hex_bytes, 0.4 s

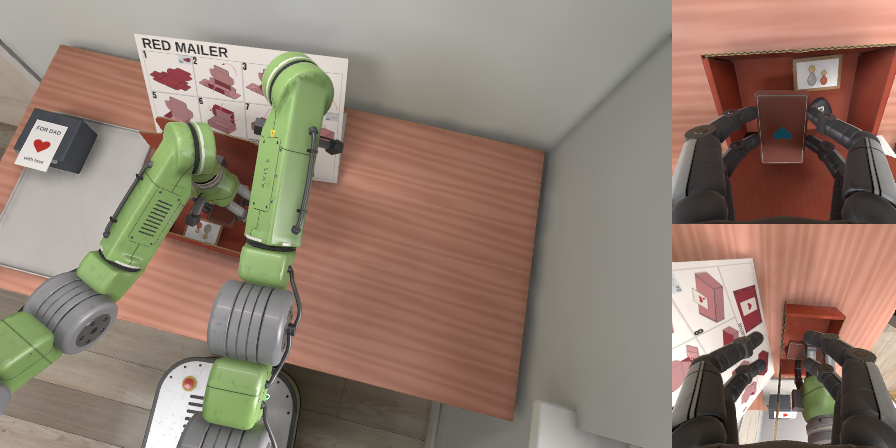R -96 749 347, -20 98 4, -18 0 -98, 45, tips 18 -30 147, 18 30 147, -18 30 146, -18 -30 146. L -223 870 309, 0 100 0, -94 0 35, 52, tips 19 32 146, 18 -36 146, -18 -35 146, -18 33 146. Base. Camera 981, 1 96 29, 100 -1 0

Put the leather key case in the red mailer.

8018017FF800800800A5F8008008008008008008008008008008008007CF759B227FF80974AB46800800800800800800800800800800800800800800800
